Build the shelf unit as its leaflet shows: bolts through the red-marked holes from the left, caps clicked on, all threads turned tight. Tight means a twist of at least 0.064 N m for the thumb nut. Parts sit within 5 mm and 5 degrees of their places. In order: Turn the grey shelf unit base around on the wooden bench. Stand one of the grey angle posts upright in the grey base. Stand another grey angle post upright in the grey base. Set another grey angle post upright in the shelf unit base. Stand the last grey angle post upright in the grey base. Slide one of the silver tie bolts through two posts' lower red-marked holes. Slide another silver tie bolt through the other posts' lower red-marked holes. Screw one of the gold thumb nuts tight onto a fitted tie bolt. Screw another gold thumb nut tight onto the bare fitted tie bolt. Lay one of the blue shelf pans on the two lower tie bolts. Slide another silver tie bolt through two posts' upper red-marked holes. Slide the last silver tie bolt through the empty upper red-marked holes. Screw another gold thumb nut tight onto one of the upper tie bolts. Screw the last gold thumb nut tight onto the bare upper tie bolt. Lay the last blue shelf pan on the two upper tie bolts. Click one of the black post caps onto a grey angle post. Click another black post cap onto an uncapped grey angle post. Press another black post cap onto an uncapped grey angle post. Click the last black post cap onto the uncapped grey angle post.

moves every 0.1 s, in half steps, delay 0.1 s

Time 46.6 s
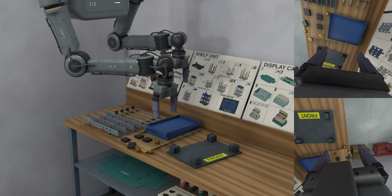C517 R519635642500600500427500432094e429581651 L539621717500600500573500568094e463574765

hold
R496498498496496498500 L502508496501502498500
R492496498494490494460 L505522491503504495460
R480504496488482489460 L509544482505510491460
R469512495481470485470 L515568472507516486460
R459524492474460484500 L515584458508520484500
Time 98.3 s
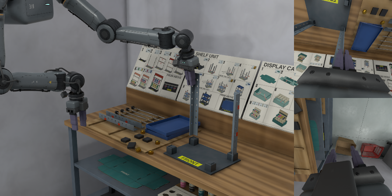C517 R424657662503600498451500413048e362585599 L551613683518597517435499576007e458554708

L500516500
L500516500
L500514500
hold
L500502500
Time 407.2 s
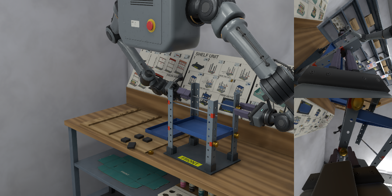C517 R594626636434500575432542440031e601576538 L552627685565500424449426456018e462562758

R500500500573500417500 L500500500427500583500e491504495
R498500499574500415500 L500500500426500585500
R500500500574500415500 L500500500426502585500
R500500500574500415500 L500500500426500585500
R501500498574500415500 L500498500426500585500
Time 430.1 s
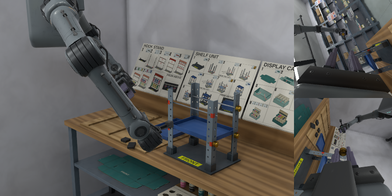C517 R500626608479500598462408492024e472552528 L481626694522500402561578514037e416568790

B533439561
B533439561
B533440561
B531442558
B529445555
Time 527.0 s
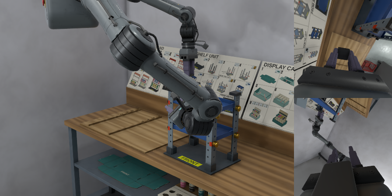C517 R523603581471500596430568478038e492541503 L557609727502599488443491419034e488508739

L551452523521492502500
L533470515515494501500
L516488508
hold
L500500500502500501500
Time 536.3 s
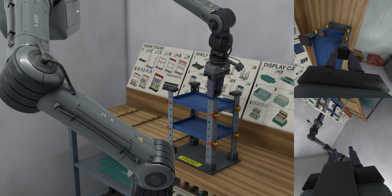C517 R501603486498500600426568499038e449541420 L565606617497597522424512436034e516502637

L497508496510502494500
L499510497
L498512499
L500510500
L502510501
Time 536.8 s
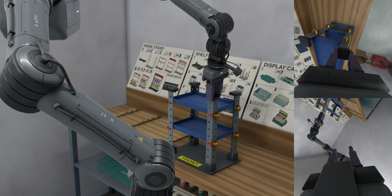C517 R501603486498500600426568499038e449541420 L565609616500596527424518438034e516503635

L504506505
L507502508
L508500506494498506500
L503502504489496512500
L501502503486496518500
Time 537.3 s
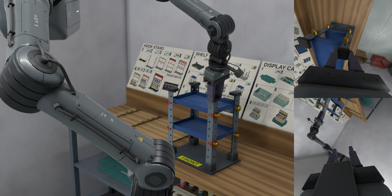C517 R501603486498500600426568499038e449541420 L566610617498597526424515437034e516504634

L501502503485496519500
L498502504490498511500
L492502507
L492502507494500494500
L496502503488500489500
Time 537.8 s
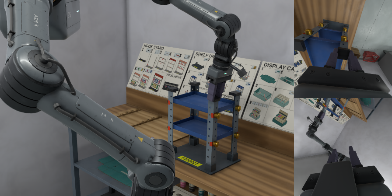C517 R501603486498500600426568499038e449541420 L565611618486598516425500434034e516506633

L496502503482500486500
L497502501481500485500
L498502499488500489500
L499502497
L501502494
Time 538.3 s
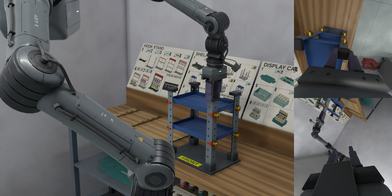C517 R501603486498500600426568499038e449541420 L564612619498600503425500434034e511505649

L502502492
L502504496
L501506498
hold
hold
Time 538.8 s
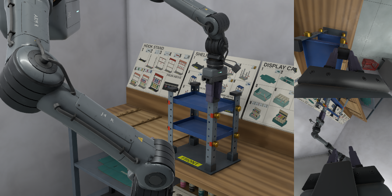C517 R501603486498500600426568499038e449541420 L565612617498600502425500434034e512505648

hold
L500508500
L500512500
L497516501
L496518500
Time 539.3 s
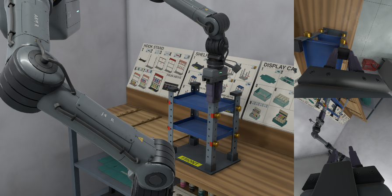C517 R501603486498500600427568499038e449541420 L565613617498600502425500434034e512506648

hold
hold
L494512503
L494508503
L494502503
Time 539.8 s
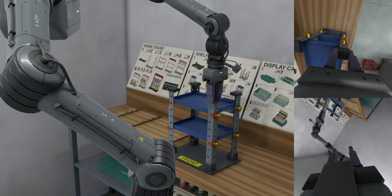C517 R501603486498500600427568499038e449541420 L565613617499600501425500434034e512506649

L495496502
L496492503
L499488502
hold
hold
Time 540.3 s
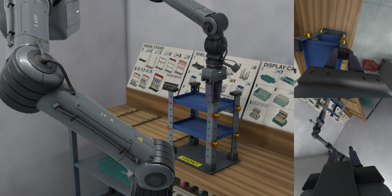C517 R501603486498500600426568499038e449541420 L565612617499600501425500434034e511505650

hold
L499500502
L499502502
L499504502
L499506502501500503514
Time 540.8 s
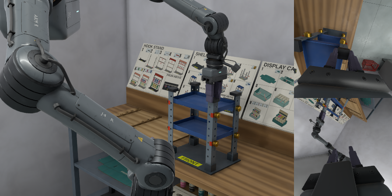C517 R501603486498500600426568499038e449541420 L565613617499600501425500434034e511506649

hold
hold
hold
L500500500502500501500
hold
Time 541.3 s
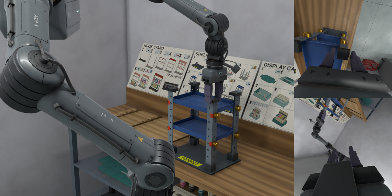C517 R501603486498500600426568499038e449541420 L565613617498600502425500434048e511506649

L500496500
L500480500
L500458500
L500428500
L500406500
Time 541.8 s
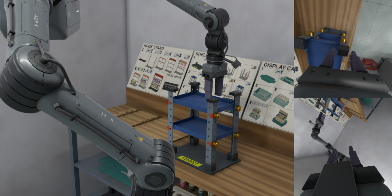C517 R501603486498500600426568499038e449541420 L565604617498600502425500434048e511501651

L502418501
L500446500
L498474499
hold
hold
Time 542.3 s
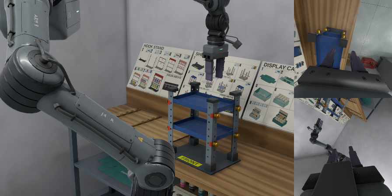C517 R501603486498500600426568499038e449541420 L565590617498600502425500434048e509493653

hold
hold
hold
L499502497
hold
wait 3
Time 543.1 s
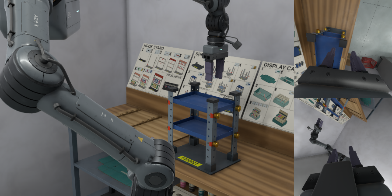C517 R501603486498500600426568499038e449541420 L565591617498600502425500434048e509494653

hold
hold
hold
hold
hold
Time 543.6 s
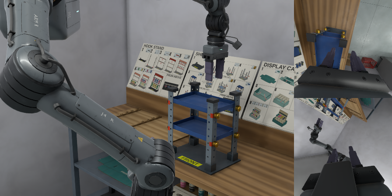C517 R501603486498500600426568499038e449541420 L565591617498600502425500434048e509494653

done
